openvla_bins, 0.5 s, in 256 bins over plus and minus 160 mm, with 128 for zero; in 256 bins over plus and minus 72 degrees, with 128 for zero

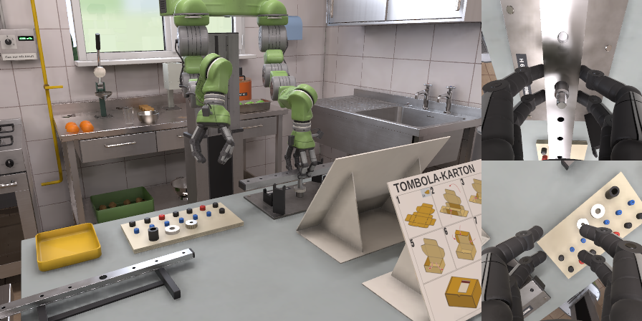R -82 -6 1114, -4 100 -3, -98 -4 17, 43, tips 18 -30 147, 18 29 147, -18 29 147, -18 -29 147. L 203 39 1354, 1 95 32, 46 28 -84, 33, tips 18 24 146, 18 -25 146, -18 -25 146, -18 25 146. Base. Camera 554, -1 -95 -31

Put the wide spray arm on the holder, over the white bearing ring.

128 128 128 128 128 128 88 128 128 128 128 128 128 128 128 128 128 128 128 128 155 137 128 128 128 37 128 128 128 128 128 128 128 128 128 128 128 128 128 128 128
